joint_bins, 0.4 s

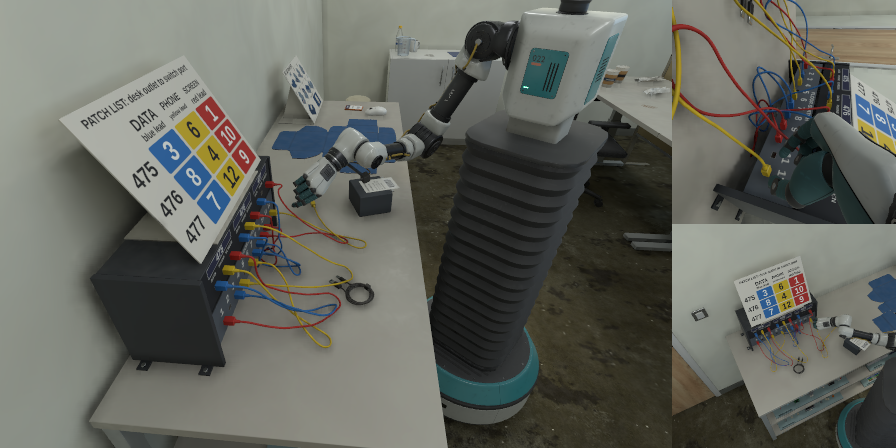R joints 6 22 100 6 -46 -45, 538 -412 119, 46 -63 -63, 81 58 1, 14, tips 15 26 124, 15 67 125, 7 43 74, -10 41 65, -21 39 61. Torso joints 448. Base. Camera 1116 294 683, -59 -56 -58, -69 72 0

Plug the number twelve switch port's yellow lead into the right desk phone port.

125 114 138 69 94 187 37 128 128 128 128 128 128 128 128 128 128 127 129 128 128 128 128 128 128 128
